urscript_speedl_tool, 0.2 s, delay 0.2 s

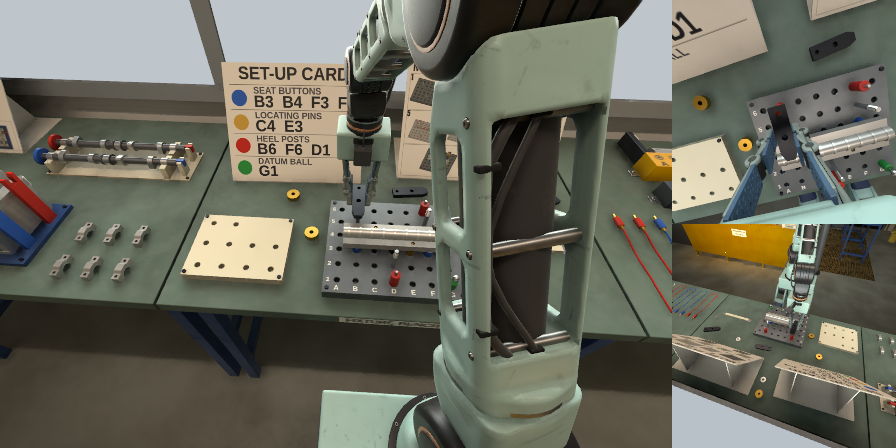R 51 510 499, 0 100 1, 100 0 -7, 28. Base. Camera 625, 0 77 63, 100 0 0

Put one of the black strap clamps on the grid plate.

speedl(in_tool([-0.001, 0.008, 0.019, 0.02, -0.07, 0.00]), a=5)
rq_move(222)
set_base([0.000, 0.000, 0.00])
